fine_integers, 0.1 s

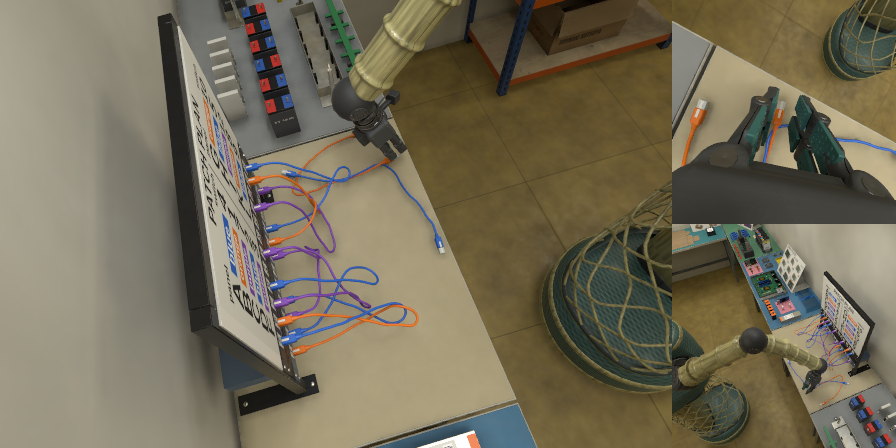R 661 -544 880, -38 -1 -92, -2 100 0, 25. Base. Camera 981 39 1757, -11 -46 -88, -89 43 -12
66146,-54392,88021,223,-27517,33,2469,0,0,0

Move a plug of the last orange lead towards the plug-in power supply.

65796,-54360,86073,373,-27533,58,2466,-3,0,-2
